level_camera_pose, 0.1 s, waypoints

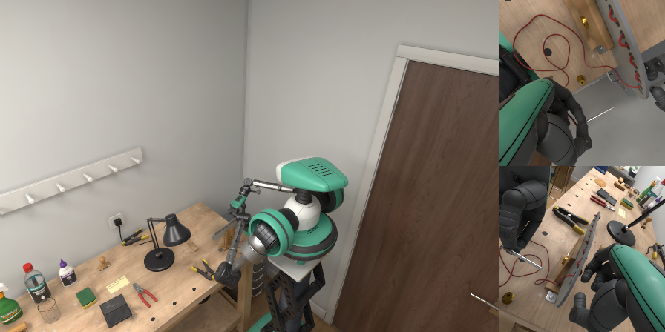R -18 1262 1453, 6 98 -18, -70 -9 -71, 6, tips 17 32 107, 18 63 108, 7 43 74, -10 40 66, -21 39 59. L 68 1254 1381, 52 37 77, 27 -93 27, 0, tips 18 -39 106, 19 -52 108, 7 -45 63, -11 -43 56, -22 -41 51. Base. Camera 1406, 2 52 85, 100 -3 0
R496816613506598482430491429006t500500500i500500500m500500500r500500500l500500500 L517814595552537577527407527000t500500500i500500500m500500500r500500500l500500500 B500500500

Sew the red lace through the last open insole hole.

R495815613506598482430491429007i500499500m500500499r500501499l501500500 L516814595552537577527407527000t503483489i504515489m500500501l501500501
